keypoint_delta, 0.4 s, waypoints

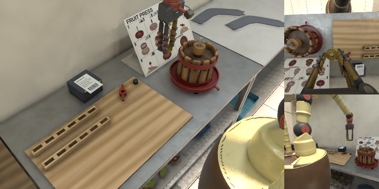R 107 599 846, -1 100 -1, -70 -1 -72, 42. Base. Camera 884, 1 72 69, 100 -1 0

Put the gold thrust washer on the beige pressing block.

R623481585497500496509502508 B500500500
